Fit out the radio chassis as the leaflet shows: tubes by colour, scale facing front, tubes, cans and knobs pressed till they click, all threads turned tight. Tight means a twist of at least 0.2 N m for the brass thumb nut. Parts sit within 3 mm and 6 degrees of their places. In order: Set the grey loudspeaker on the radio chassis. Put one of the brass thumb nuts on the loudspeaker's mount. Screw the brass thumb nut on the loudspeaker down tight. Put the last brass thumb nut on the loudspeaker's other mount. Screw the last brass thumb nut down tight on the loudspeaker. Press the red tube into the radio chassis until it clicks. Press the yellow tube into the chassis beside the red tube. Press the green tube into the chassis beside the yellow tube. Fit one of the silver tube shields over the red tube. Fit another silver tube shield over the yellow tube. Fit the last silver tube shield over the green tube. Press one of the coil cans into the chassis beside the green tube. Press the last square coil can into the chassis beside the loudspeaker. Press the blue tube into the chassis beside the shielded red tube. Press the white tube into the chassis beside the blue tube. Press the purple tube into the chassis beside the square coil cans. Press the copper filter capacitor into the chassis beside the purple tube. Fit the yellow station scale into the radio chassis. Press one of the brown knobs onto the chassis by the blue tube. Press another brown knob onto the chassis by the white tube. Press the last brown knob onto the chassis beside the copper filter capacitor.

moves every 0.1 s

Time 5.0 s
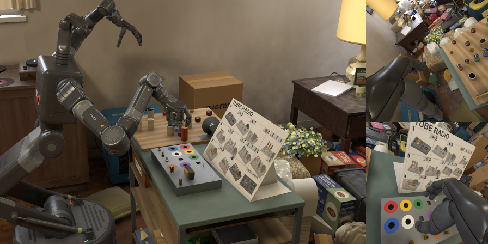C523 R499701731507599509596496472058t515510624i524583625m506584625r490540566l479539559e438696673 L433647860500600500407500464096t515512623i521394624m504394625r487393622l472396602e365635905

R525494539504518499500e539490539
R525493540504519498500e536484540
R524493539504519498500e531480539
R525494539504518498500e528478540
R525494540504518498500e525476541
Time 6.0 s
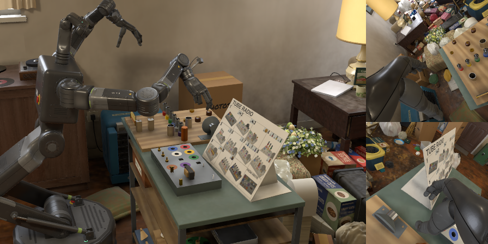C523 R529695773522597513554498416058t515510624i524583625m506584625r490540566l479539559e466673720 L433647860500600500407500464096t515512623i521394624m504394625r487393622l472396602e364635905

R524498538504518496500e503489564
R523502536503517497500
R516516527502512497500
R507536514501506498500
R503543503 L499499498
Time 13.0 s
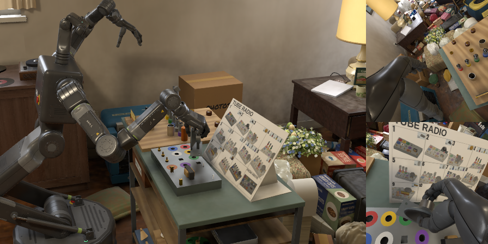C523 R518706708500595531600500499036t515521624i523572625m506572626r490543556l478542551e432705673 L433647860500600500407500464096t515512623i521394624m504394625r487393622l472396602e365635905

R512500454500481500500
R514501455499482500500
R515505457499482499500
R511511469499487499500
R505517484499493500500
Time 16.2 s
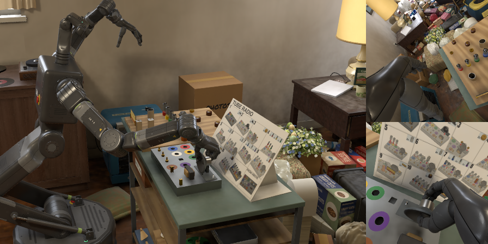C523 R526720684489596527594501534036t515521624i523572625m506572626r490543556l478542551e437699674 L433647860500600500407500464096t515512623i521394624m504394625r487393622l472396602e364635905

R499502500
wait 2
Rt502527492i499487497m499487495
R499502501t501513498i500494499m499493498
Rt500499500i499500500m501500500
Ri500501500m501501500
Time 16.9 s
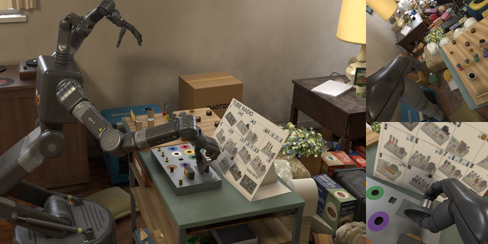C523 R526721684490596527594501534039t515519625i523573626m506573626r490543556l478542551e437699674 L433647860500600500407500464096t515512623i521394624m504394625r487393622l472396602e365635905

Rt500499500i500502500m500502500
R498495500t500499500i500502500m500502500
R498486500t500497500i500503500m500503500
R499478501t500492500i500508500m500508500r500498503l500500502
R499476501t500493500r500498506l501498505
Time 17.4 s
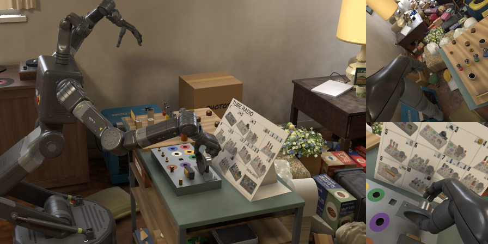C523 R526715684489596526594501534051t515513625i524579626m507580626r490541558l478542552e438698674 L433647860500600500407500464096t515512623i521394624m504394625r487393622l472396602e365635905

R499478500t500496500r500498506l500499503
R499483500r500500502l500498505
R499491501r500500502l500499504
Rr500500502l501499503
Rr500499503l501500502
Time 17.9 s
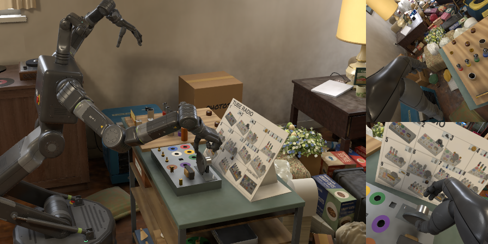C523 R526710684489596526594501534056t515511625i524582626m506582626r490540564l479539559e440695674 L433647860500600500407500464096t515512623i521394624m504394625r487393622l472396602e365635905

Rr500500502
Rr500500502
Rt500498500i499504500m499495498
Rt500491501i497511501m499481489
Rt500483500i494518500m499468471
Rt500481498i494518498m500469458
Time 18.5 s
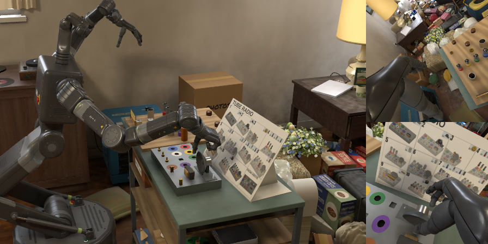C523 R526710684489596526594501534064t515498625i519599626m505554604r490540566l479539560e440695674 L433647860500600500407500464096t515512623i521394624m504394625r487393622l472396602e365635905

Rt500486498i495511497m501484465
Rm501494480
Rm501499492
hold
hold
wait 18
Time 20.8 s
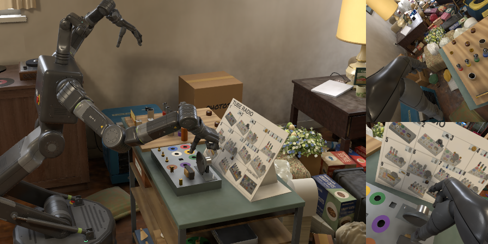C523 R526710684489596526594501534071t515488623i515604624m507544575r490540566l479539560e440695674 L433647860500600500407500464096t515512623i521394624m504394625r487393622l472396602e365635905

Re497493494
Re493487488
Re492485487
Re494486489
Re494485490
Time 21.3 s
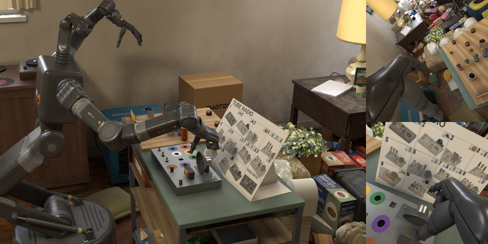C523 R526710684489596526594501534071t515488623i515604624m507544575r490540566l479539560e437689669 L433647860500600500407500464096t515512623i521394624m504394625r487393622l472396602e364635905

Re495485491
Re495485492
Re497487494
Re497487495
Re497486495
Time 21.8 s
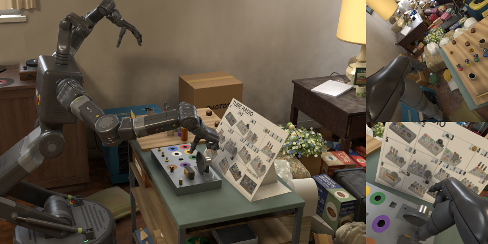C523 R526710684489596526594501534071t515488623i515604624m507544575r490540566l479539560e434681665 L433647860500600500407500464096t515512623i521394624m504394625r487393622l472396602e364635905

Re498488496
Re498490497
Re499490498
hold
Re499490498
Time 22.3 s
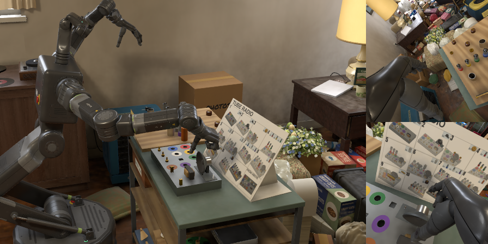C523 R526710684489596526594501534071t515488623i515604624m507544575r490540566l479539560e433676664 L433647860500600500407500464096t515512623i521394624m504394625r487393622l472396602e364635905

hold
Re500493499
Re499491499
hold
R498498505500499500500t500510501i500495501e500494500
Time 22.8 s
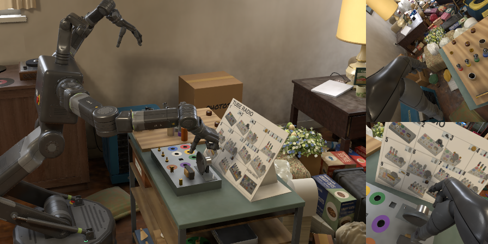C523 R526710684489596526594501534071t515488623i515604624m507544575r490540566l479539560e432671663 L433647860500600500407500464096t515512623i521394624m504394625r487393622l472396602e365635905

R498498516499497500500t500516501i500490501
R497498530497495499500t500516501i500488500
R496499543495494498500t500514500
R496498551495492497500t500514500i500491499
R495497555495491497500t500513500i500488500
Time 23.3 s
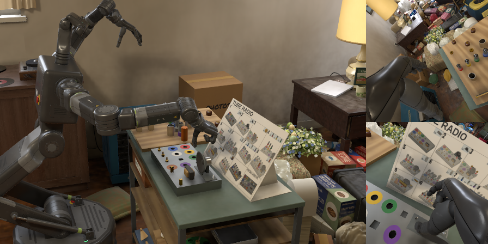C523 R525710701489597520590501543041t515510624i515588625m507544575r490540566l479539560e433670664 L433647860500600500407500464096t515512623i521394624m504394625r487393622l472396602e364635905

R495498556495491497500t500511500i500486500
R495498556495491497500t500502500i500488500e515496512
R495499557496491497500t500501500i500495500e516495514
R495499555496491497500t500501500i500497500
R495501555495491496500t500503500
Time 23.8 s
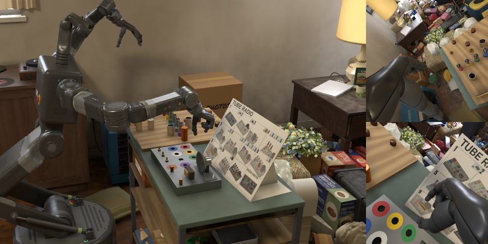C523 R523710731492599509582501558025t515519624i516573625m507544575r490540566l479539560e441669671 L433647860500600500407500464096t515512623i521394624m504394625r487393622l472396602e365635905

R495501556495491496500t500504499i500495499m500500499
R494501556496491496500t500501500i499500500
R494502556496491496500t500506499i500495499e522496528
R495503556496491496500t501514497i502487497m500500497r500500497l500500497e522495531
R495502556496491496500t500499501i500502501m499500501r499500500l500499500
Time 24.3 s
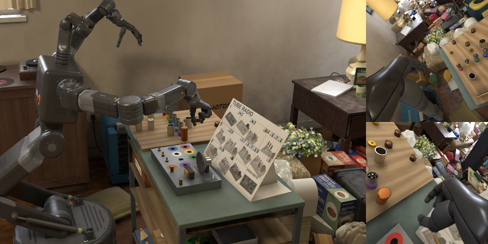C523 R521712758498600501572501569017t515524624i515569624m507544574r490540566l479539560e453668685 L433647860500600500407500464096t515512623i521394624m504394625r487393622l472396602e365635905

R494504555496491495500r500500501l500500501
R494504555497491495500m500500502
R495505555497491495500e517499539
R495505554497491495500t500499500e515498541
R494505554497491495500e513499543
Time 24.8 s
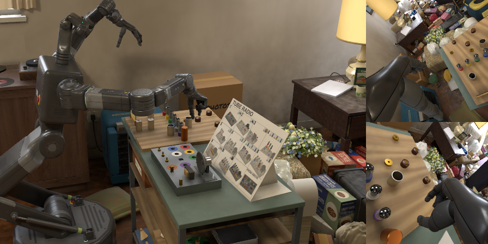C523 R519715790507600493558501582021t515522625i515572626m506544575r490540566l479539560e463667706 L433647860500600500407500464096t515512623i521394624m504394625r487393622l472396602e365635905

R494506554497491495500e510501545
R494507554497491494500e508503547
R495507553498491494500e505504547
R495508553498491495500e502505548
R495508554498491494500e499506551
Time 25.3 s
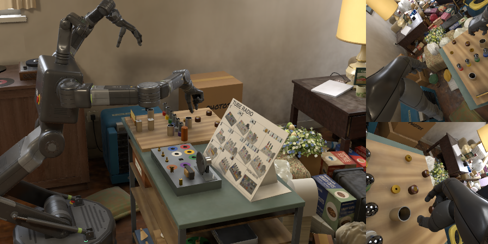C523 R517719820518598490543501590021t515522625i515572626m506544575r490540566l479539560e466668731 L433647860500600500407500464096t515512623i521394624m504394625r487393622l472396602e364635905

R494508553498491494500e495507550
R494508553499491494500e491508552
R495509553499492494500e487510555
R495509552499492494500e481511558
R495510546499492494500e477512554
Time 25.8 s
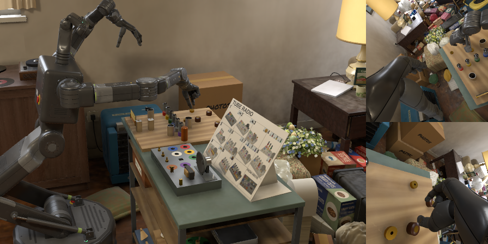C523 R515724846528595490530501595021t515522625i515572626m506544575r490540566l479539560e461673760 L433647860500600500407500464096t515512623i521394624m504394625r487393622l472396602e365635905

R496508537500493495500e477510546
R498510527500495496500e476510541
R499509524500496497500
R498512517500497498500
R495518508501498498500
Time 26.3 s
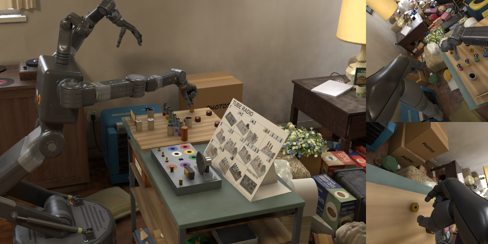C523 R514730864535593492519501598021t515522625i515572626m506544575r490540566l479539560e444678785 L433647860500600500407500464096t515512623i521394624m504394625r487393622l472396602e365635905

R497513501
hold
R499499497
hold
hold
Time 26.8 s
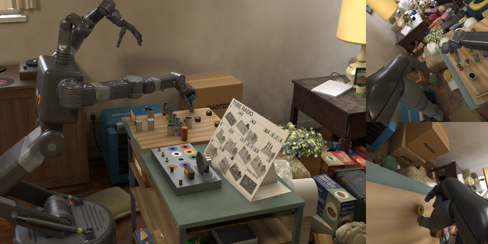C523 R514735866536593493518500598021t515522625i515572626m506544575r490540566l479539560e443680786 L433647860500600500407500464096t515512623i521394624m504394625r487393622l472396602e365635905

hold
hold
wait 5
R500498495 B500499502
R502498492500501500500 B500498506
R504498488500503500500e513505484 B500497510
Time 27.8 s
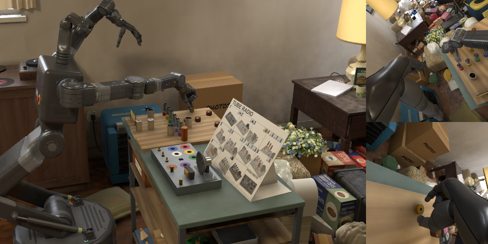C523 R514735865537593493518500598021t515522625i515572626m506544575r490540566l479539560e446680784 L432647861500600500407500463096t515512623i521394624m504394625r487393622l472396602e364635905

R505498486500503500500 B500496513
R507499483500503500500 B500496516
R508498481500504500500 B500495519
R509498480500504500500 B500494520
R510498479500504500500 B500494521
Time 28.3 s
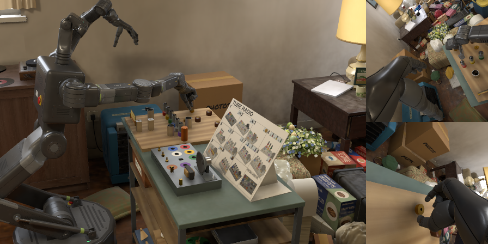C523 R514735865537593493518500598021t515522625i515572626m506544575r490540566l479539560e455682777 L427647863500600500410500457096t515512623i521394624m504394625r487393622l472396602e356635903

R510499479500504500500 B500494520
R508499482500504500500 B500495519
R508499483500504500500 B500495518
R507498486500503500500 B500496515
R505498488500502500500 B500497511
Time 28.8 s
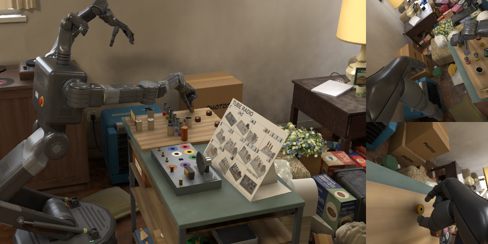C523 R513735865537593493519500598021t515522625i515572626m506544575r490540566l479539560e462682773 L423647866500600500412500452096t515512623i521394624m504394625r487393622l472396602e348635901

R503499492 B500498507
R501499495500501500500
hold
hold
hold
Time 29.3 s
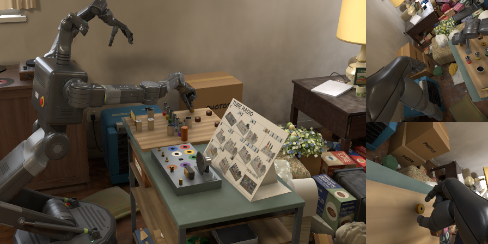C523 R513735865537593493519500598021t515522625i515572626m506544575r490540566l479539560e463682773 L421647867500600500413500450096t515512623i521394624m504394625r487393622l472396602e347635900

hold
R502503499
R504507499t500504500i500496500
R502510500t500506500i500494500
R500509500t500506500i500493500
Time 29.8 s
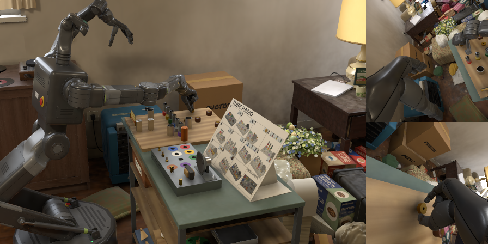C523 R515738865537593493519501598015t515526625i515568626m506544574r490540566l479539560e462684774 L421647866500600500413500450096t515512623i521394624m504394625r487393622l472396602e347635900

R499505499t500505500i500493500
R499501498t500502500i500493500
Rt500503499i500496499
Rt501509497i501491497m500500498r500500498l500500498
Rt501514496i502487495m500500497r500500497
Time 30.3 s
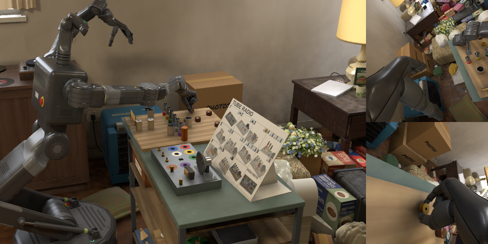C523 R515739865537593493519500598011t515528624i515564626m507544573r490540565l479539559e461685774 L421647866500600500413500450096t515512623i521394624m504394625r487393622l472396602e347635900

Rt501515496i502486495m500500497l501500497
Rt501515496i502486496m500500497r500500497
Rm500500497r500500497l501501497
Rm500500497r500500497
Rm500500497r500500497l500500498
R500498498m500500497r500500497l500500498
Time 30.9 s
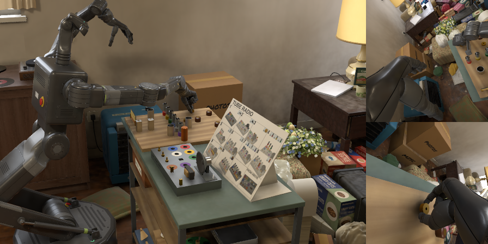C523 R515739865537593493519500598010t515529624i515564626m507544569r491540560l479540555e461685774 L421647866500600500413500450096t515512623i521394624m504394625r487393622l472396602e347635900

R500498497
Rm500500497r499501498l500501498
hold
Rm500500497l500501498
Rm500501498r500501499
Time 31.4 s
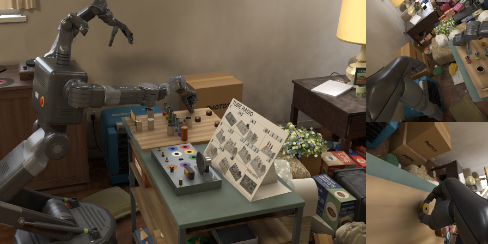C523 R515739865537593493519500598010t515529624i515564626m507544564r490541557l478541552e462685774 L421647866500600500413500450096t515512623i521394624m504394625r487393622l472396602e347635900

R500495498
R500490498
R499483498i503485495r500502499
R499477499
R499477499
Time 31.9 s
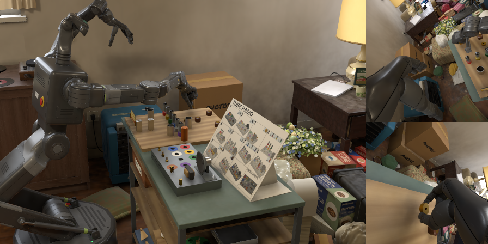C523 R515732865537593493519500598011t515529624i516563625m507545563r490543556l478541551e463682773 L421647866500600500413500450096t515512623i521394624m504394625r487393622l472396602e347635900

R499481499
R499488498
hold
hold
hold
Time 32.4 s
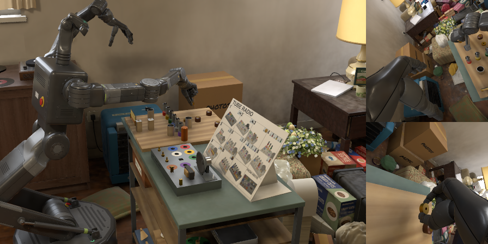C523 R515728865537593493519500598011t515529624i516563625m507545563r490543556l478541551e464679772 L421647866500600500413500450096t515512623i521394624m504394625r487393622l472396602e347635900

B499496500
B495485498
B489470496
B484458495
B482453494
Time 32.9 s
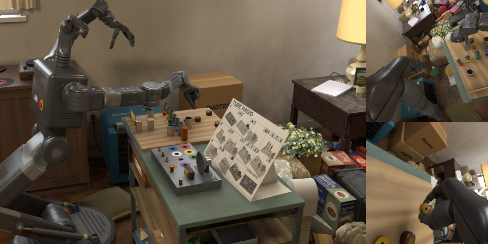C523 R519728847537593492520500598011t515529624i516563625m507545563r490543556l478541551e466679758 L425647850500600500413500451096t515512623i521394624m504394625r487393622l472396602e351634888

R498498498501499500500 B483453494
B486460495
B490472497
B495488498
hold
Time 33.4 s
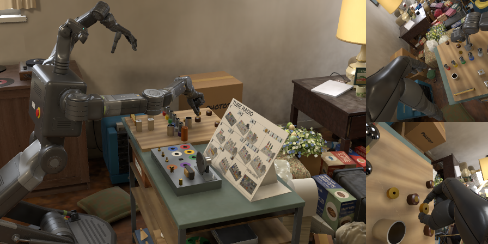C523 R523728828536593493520500598011t515529624i516563625m507545563r490543556l478541551e469680738 L429647832500600500412500452096t515512623i521394624m504394625r487393622l472396602e356635869

hold
hold
R501497496
hold
Rt502515496i501486496
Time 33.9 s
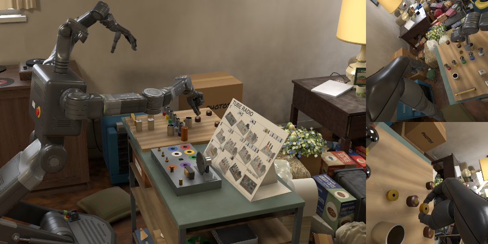C523 R522728829537593492520500598011t515529624i516563625m507545563r490543556l478541551e469679738 L429647833500600500412500452096t515512623i521394624m504394625r487393622l472396602e356635869

hold
hold
hold
hold
R500498488500503500500
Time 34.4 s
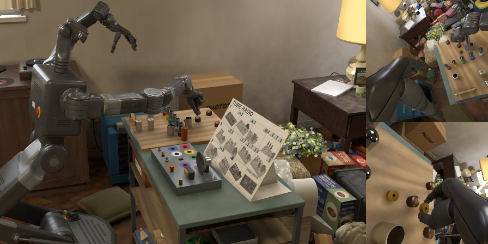C523 R522728829537593492521500598010t516529624i515564626m507545563r490543556l478541551e469679738 L429647834500600500412500452096t515512623i521394624m504394625r487393622l472396602e356635869

R500497476500506500500
R501496463500509500500
R501496454500512500500
R501497448500514500500
R501496446500515500500e512496456
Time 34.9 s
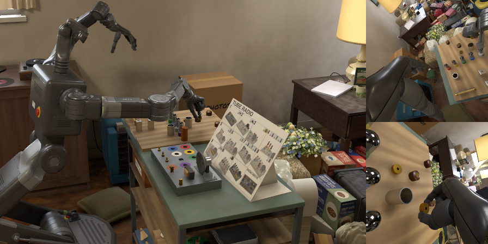C523 R523727807535593485540499591010t516529624i515564626m507545563r490543556l478541551e477679718 L429647833500600500412500452096t515512623i521394624m504394625r487393622l472396602e356635869

R501496446500515501500e508495457
R501496446500515501500e505496459
R501497445499515501500
R501497446499515500500t500513496i503485495
R502496446499515500500
